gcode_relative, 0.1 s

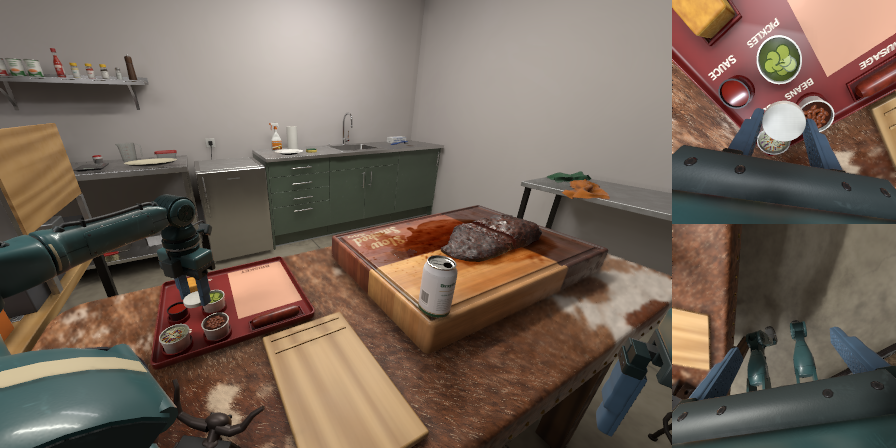R 390 -107 230, 0 0 -100, 0 -100 0, 110. L 317 626 97, 0 -1 -100, 27 -96 1, 50. Base. Camera 103 56 497, 73 56 -39, 61 -80 0

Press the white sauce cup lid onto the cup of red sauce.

T2 G91 G1 X-5.9 Y18.8 Z0.7 A0.1 B-0.4 C2.3 S41.1
